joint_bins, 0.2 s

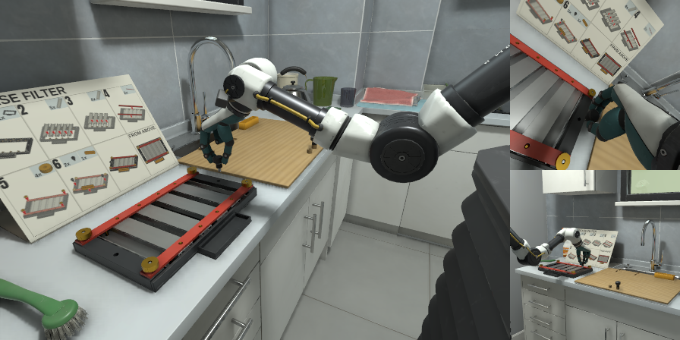R joints 36 4 78 0 -76 4, 624 -266 85, 0 0 -100, 100 -9 0, 19, tips 15 31 123, 23 66 125, 5 65 125, -10 42 56, -22 42 51. Torso joints 356. Base. Camera 271 295 359, 38 -82 -43, -91 -40 -2

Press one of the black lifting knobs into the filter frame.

129 127 126 127 129 128 12 128 128 128 128 128 128 128 128 128 128 128 128 128 128 128 128 128 128 128
